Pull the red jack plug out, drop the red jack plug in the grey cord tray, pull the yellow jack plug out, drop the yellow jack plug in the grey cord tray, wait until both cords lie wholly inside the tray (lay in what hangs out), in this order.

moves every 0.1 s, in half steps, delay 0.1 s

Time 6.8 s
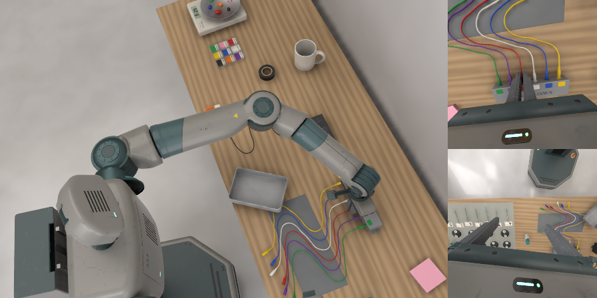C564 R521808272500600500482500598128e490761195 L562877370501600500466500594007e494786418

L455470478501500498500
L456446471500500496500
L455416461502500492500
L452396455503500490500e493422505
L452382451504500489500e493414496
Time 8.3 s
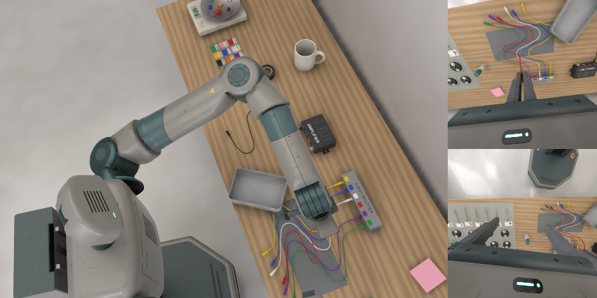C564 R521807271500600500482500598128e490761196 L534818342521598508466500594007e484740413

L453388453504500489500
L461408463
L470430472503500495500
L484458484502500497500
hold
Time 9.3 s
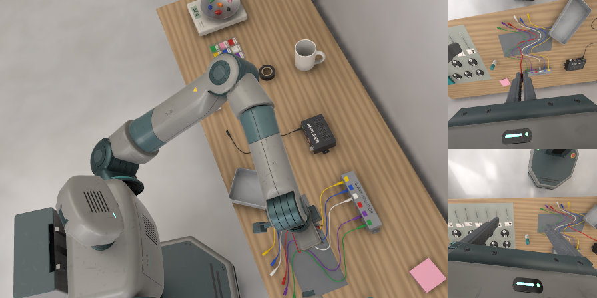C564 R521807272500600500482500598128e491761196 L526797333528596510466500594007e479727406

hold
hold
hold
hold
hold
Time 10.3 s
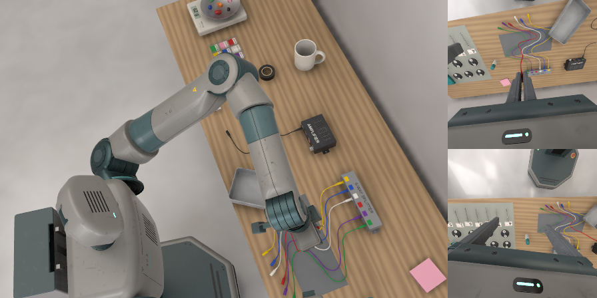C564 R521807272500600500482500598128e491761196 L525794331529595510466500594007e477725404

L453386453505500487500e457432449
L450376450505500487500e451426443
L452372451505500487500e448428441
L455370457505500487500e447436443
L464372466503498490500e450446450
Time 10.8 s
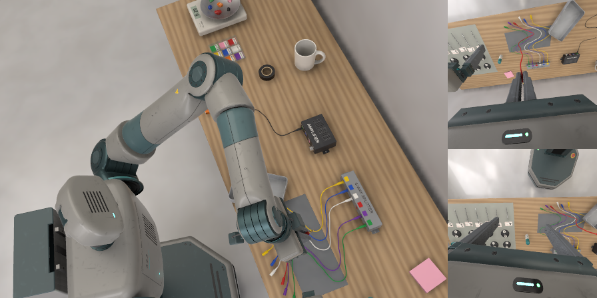C564 R521807271500600500482500598128e491761196 L516771322537592514466500594007e467710394

L475370484502496492500e453454458
L483372518502488497500e454460479
L489374553501482498500e453460499
L488380583500470500500e436450508
L489386603500460500500e434452512
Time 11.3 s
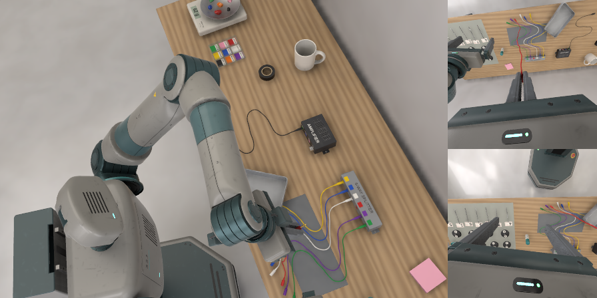C564 R521807271500600500482500598128e491761196 L512745323539590518460500591007e456700390

L485398618501452498500e432456515
L483414630501448498500e436460521
L482438648501446498500e443472541
L482460661500444500500e455484560
L479480669500444500500e468496574
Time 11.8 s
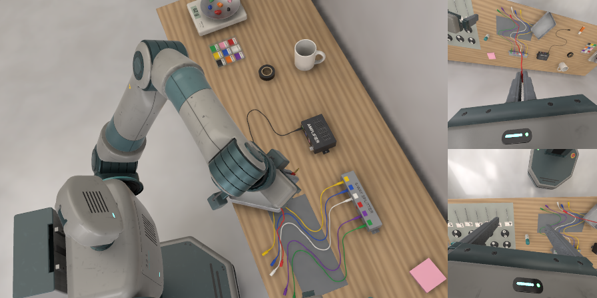C564 R521807271500600500482500598128e491761196 L510727348532590530431500572007e443692398

L480492672502444501500e465494572
L478504664502446501500e460494565
L478516650502448501500e463498562
L478534630503456499500e475508566
L482550616501464498500e485516572
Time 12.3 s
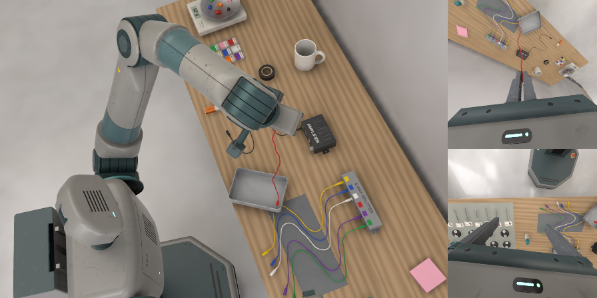C564 R521807272500600500482500598128e491761196 L506727381518590539409500541007e435691413

L488570605500476500500e489524578
L489586594500484500500
L481598567499492502500
L466606541497496501500
L427610524493500501500
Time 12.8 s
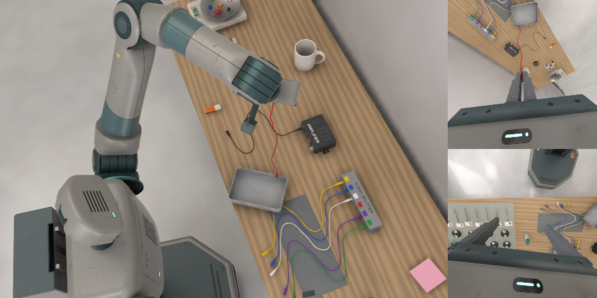C564 R521807272500600500482500598128e490761196 L504743400512590542404500527007e432697429

L389612523489500503500
L371614527486500504500
L375614527484500505500
L398616523483500506500
L424616517483500506500e476554576
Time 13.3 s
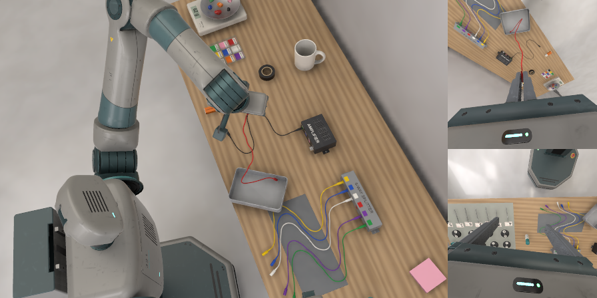C564 R520807272500600500482500598128e490761195 L483767406511593536404501527007e421706449

L450616511484500507500e497556563
L477614505485500506500e526570560
L514614499485500506500
L556614494484500505500
L595614489484500505500
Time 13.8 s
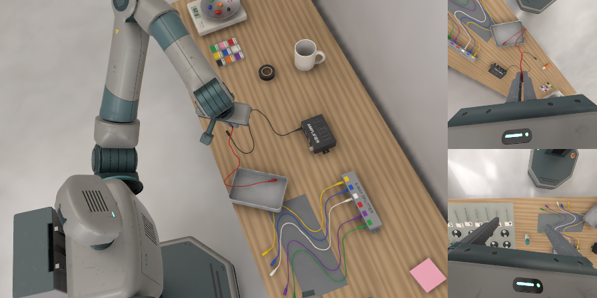C564 R521807272500600500482500598128e491761196 L478791407507596526404500527007e427719460

L622614485485500503500e606562495
L630614485486500501500e607562484
L624614486486500501500e597564485
L594616488487500499500e582570493
L559614489487500499500e560570503
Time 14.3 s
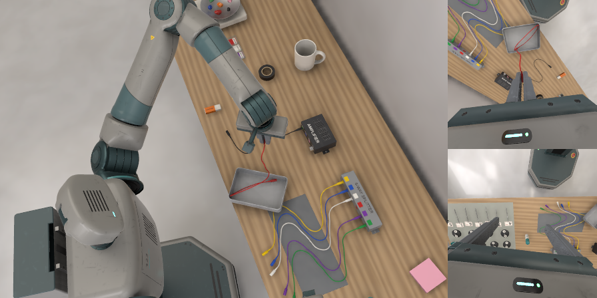C564 R521808272500600500482500598128e491761196 L501815404502599515404498527007e448732458

L515614481487500499500e542566512
L484612471484500500500e531562515
L460612460485500503500e526560515
L448612458485500503500e524560514
L441614465487500502500e522564514
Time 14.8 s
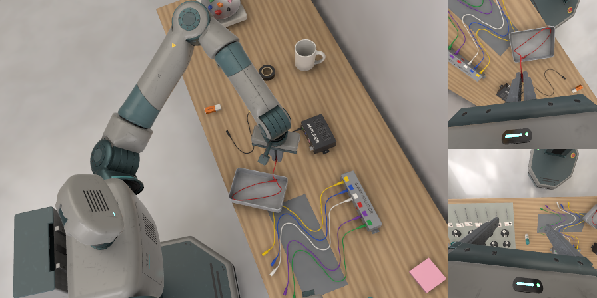C564 R521807272500600500482500598128e490761195 L503839399501600505404500527007e455744460

L436612476490500501500
L425612486e509588530
L417608493e505596532
L416598499e500586530
L422584505e493578528
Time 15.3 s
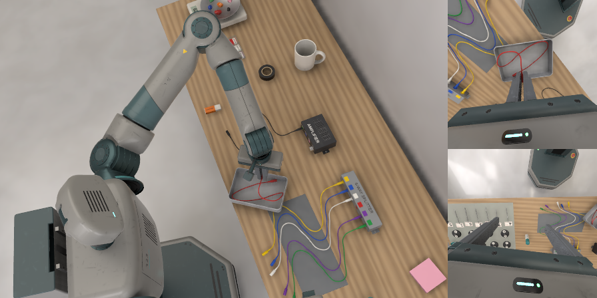C564 R521807272500600500482500598128e490761195 L489862395500600501404500527007e457761466

L433568506e491562525
L449550506e489552519
L466532504e493534512
L480518503e496518507
L490506501e499508502
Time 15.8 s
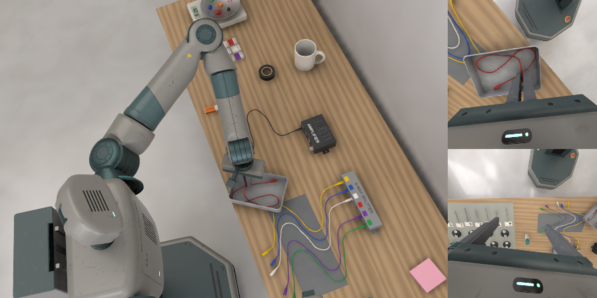C564 R521807272500600500482500598128e490761196 L477874396500600500404500527007e455770469

hold
hold
L497498501
hold
hold
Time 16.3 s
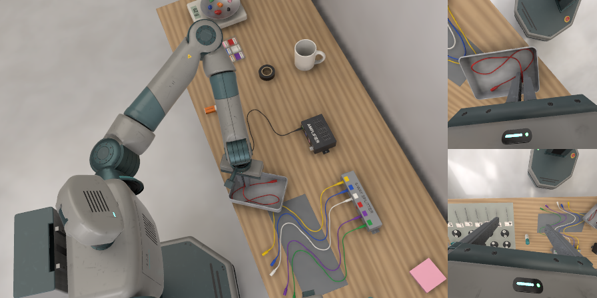C564 R521807272500600500482500598128e490762196 L477875396500600500404500527007e455771469

hold
hold
L498500499
hold
hold
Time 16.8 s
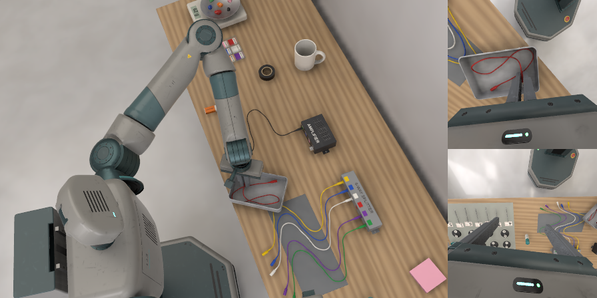C564 R521807272500600500482500598128e490762196 L477875396500600500404500527007e455771469

hold
hold
L498498499500500500516
hold
hold
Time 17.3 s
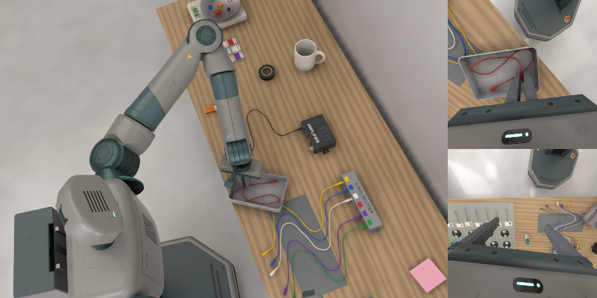C564 R521807272500600500482500598128e490762196 L477875396500600500404500527023e455771469

hold
L498496499
L498480499
L500458500500502500503
L502422501e480448503
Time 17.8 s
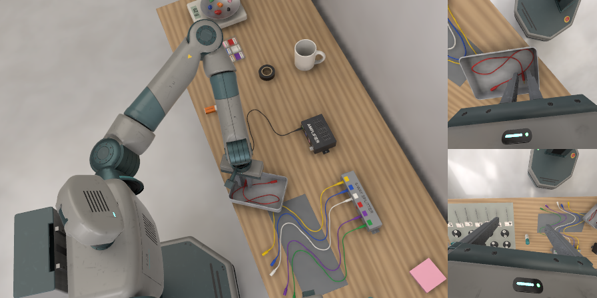C564 R521807272500600500482500598128e490762196 L477874396500600500404500527024e454769469

L512396500500506500500e476430503
L539388499500514500500e484424491
L573400497500526500500e502436480
L606430495500538500500e526460469
L627460493500546500503e547484460
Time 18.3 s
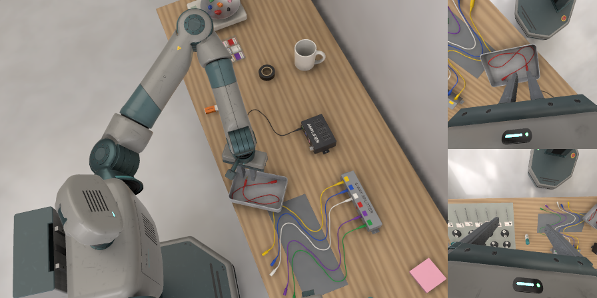C564 R521807272500600500482500598128e490761196 L484854396500600500407500536026e452756467

L639484492500550500500e560500453
L643494494500550500500e568512448
L644498495500550500500e569518445
L644498495501552498500e569520442
L645498494499552497500
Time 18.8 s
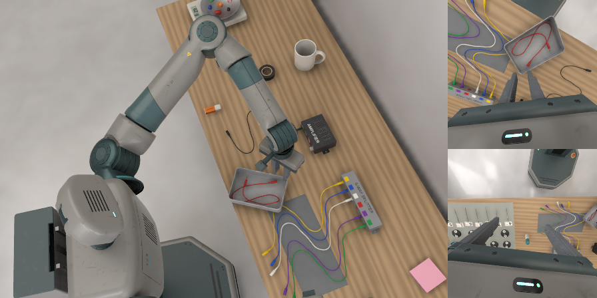C564 R521807272500600500482500598128e491761196 L513851394499600500425499566029e465758457

L645500494499552497500
R497498501 L647502495499552497503
L642510496502550497500
L625530496502544497500
L602554497502536497500e559554427
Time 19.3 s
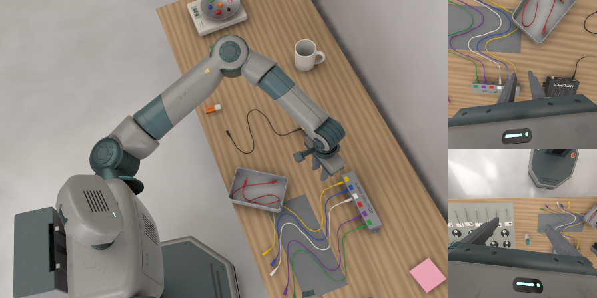C564 R521807272500600500482500598128e490761196 L544852393499600499453500588032e479765442

L564566499502524497500
L534564501502514497500
L512544502
L503522504499502497500
L498508503
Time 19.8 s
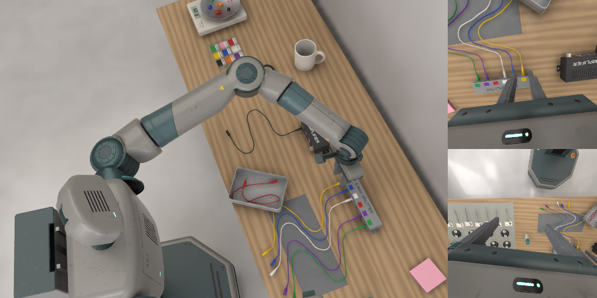C564 R521807272500600500482500598128e490761195 L555863392499600500466500594032e485773436

hold
hold
hold
L497514501500500500495
L497528501500500500493
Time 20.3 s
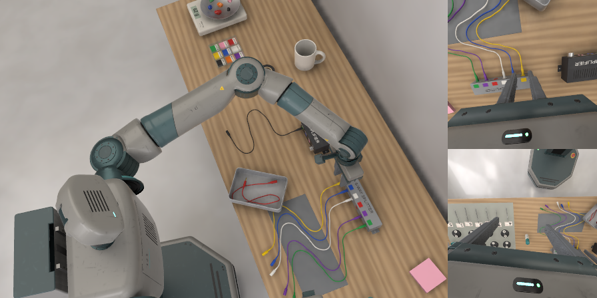C564 R521807272500600500482500598128e490761195 L555864392500600500466500594030e485773436

L497546501
L497554501
L496556500
L497548501
L497532501
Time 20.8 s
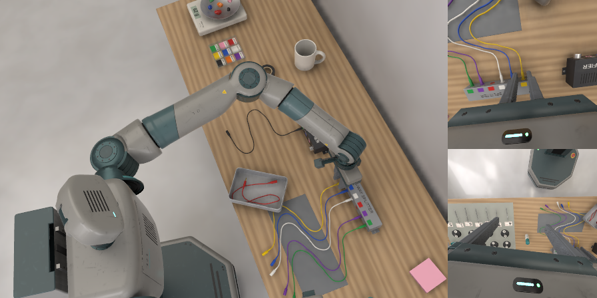C564 R521807272500600500482500598128e490761195 L555873392499600500466500594025e486780435

hold
hold
L497500501501500498476
L497498501
hold
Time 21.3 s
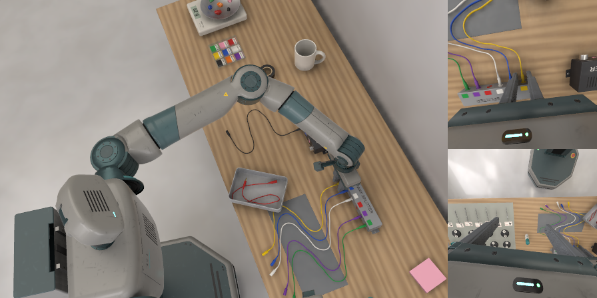C564 R521807272500600500482500598128e490761195 L555877392500600500466500594007e486781435

L497498501500500500500
L496498500
L489498496
L477498492
L466496488
L457492483
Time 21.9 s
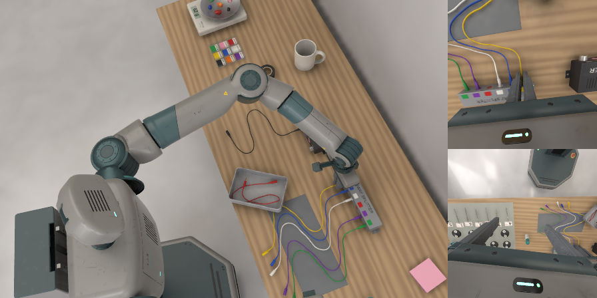C564 R521808272500600500482500598128e490761195 L553877392501600501466500594007e485780436

L454470477499500497500
L453446469501500494500
L452418459502500492500e485432510
L448398453503500490500
L446384449504500489500
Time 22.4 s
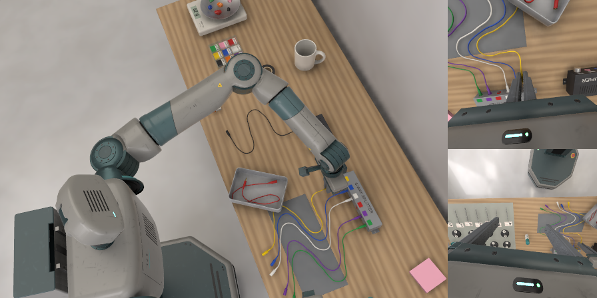C564 R521807272500600500482500598128e490761195 L544866385505600501466501594007e482770440

L444380448506500490500
L444378448506500490500
L445378447504500489500
L445378447504500489500e480414482
L445380447504500489500e479412477
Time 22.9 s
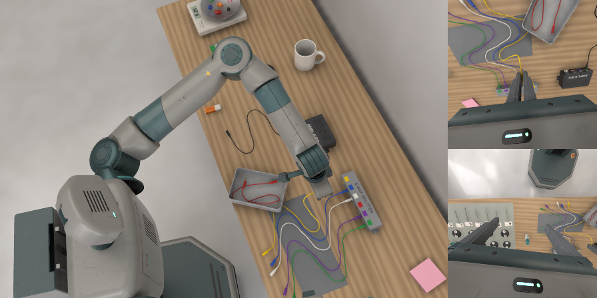C564 R521807272500600500482500598128e490761196 L533841374514599505466500594007e477752439

L445378447504500489500
L445380447504500489500
L445378447505500487500
L444380448505500487500e471416461
L447386450504500489500e469418460
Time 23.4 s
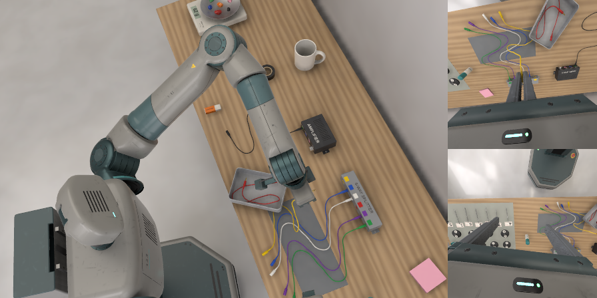C564 R521807272500600500482500598128e490761196 L522816363524597508466500594007e472734433

L450394454503500490500
L456404460505500491500
L460412464505500491500
L463420468504500493500
L464424466502500492500
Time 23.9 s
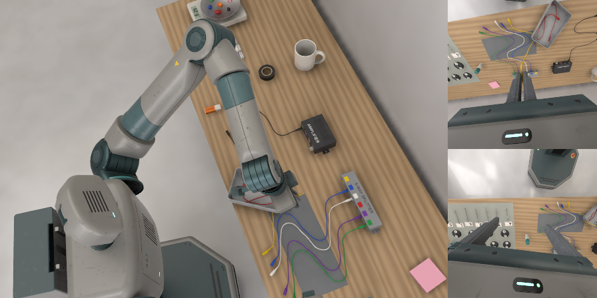C564 R521807272500600500482500598128e491761196 L513796354530595511466500594007e465720426

L465424469502500492500e472452468
L465424469502500492500
L465424469502500492500
L465426469502500492500
L470434472502500492500
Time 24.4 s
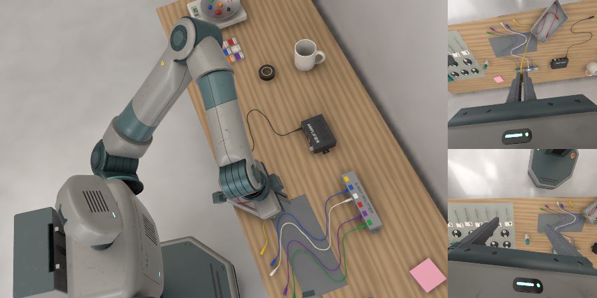C564 R521807272500600500482500598128e491761196 L506781347536592513466500594007e459710420

L474444477503500495500
L483464486502500497500
L490480494
hold
hold
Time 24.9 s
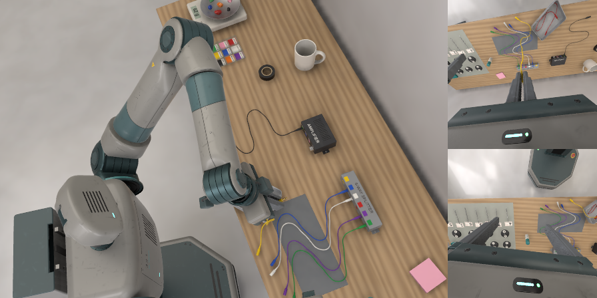C564 R521807271500600500482500598128e491761196 L503774344538591514466500594007e456706417

hold
hold
hold
hold
L496498503
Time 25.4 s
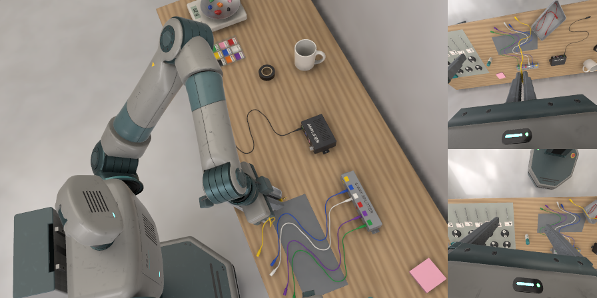C564 R521807272500600500482500598128e491761196 L503774344538591514466500594007e456706417

hold
hold
hold
hold
hold
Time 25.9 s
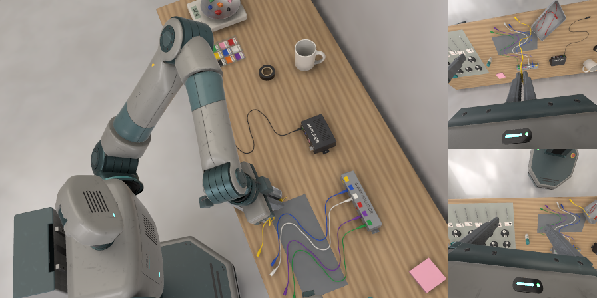C564 R521807272500600500482500598128e491761196 L503774344538591514466500594007e456706417

hold
hold
L484486496501500498500e488490493
L469468490e477478487
L451436482502500497500
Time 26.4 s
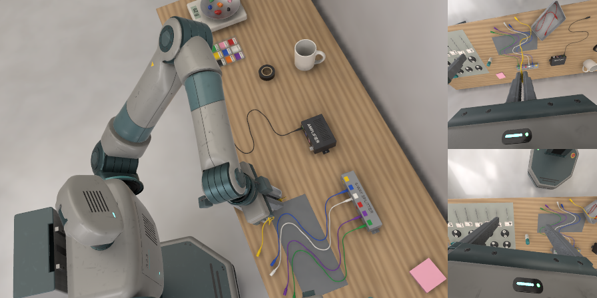C564 R521808272500600500482500598128e491761196 L502772343539591514466500594007e454704416

L440408476500500496500
L448386478500498496500
L463378489501496498500e452462476
L482376513501490498500
L495376538500484500500
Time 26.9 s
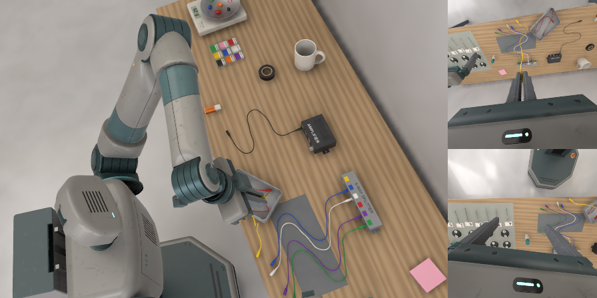C564 R521807271500600500482500598128e491761196 L493751340540590515464500593007e444696412

L504380559501476498500
L507388570500470500500e467480498
L508406577501466498500
L508424584503462499500
L509448594503462499500
